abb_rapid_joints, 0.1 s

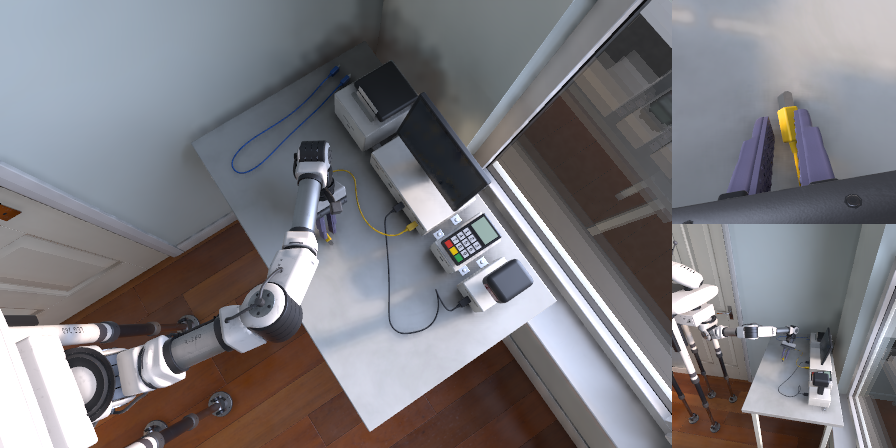R joints 12 105 -115 75 -79 107 133, 769 101 27, -17 -58 -80, -94 -14 30, 18. Torso joints 600. Base. Camera 685 -113 1182, 9 19 -98, 89 -46 0
MoveAbsJ [11.7,105.0,-114.7,75.3,-78.7,106.7,132.9], vmax, fine, tool0;
g_MoveTo 18.0;
Set_torso [600.0];
Set_base [0.0,0.0,0.0];

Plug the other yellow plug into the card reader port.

MoveAbsJ [12.3,105.0,-114.6,76.7,-78.6,106.2,133.8], vmax, fine, tool0;
g_MoveTo 17.8;
Set_base [-0.1,0.0,0.0];
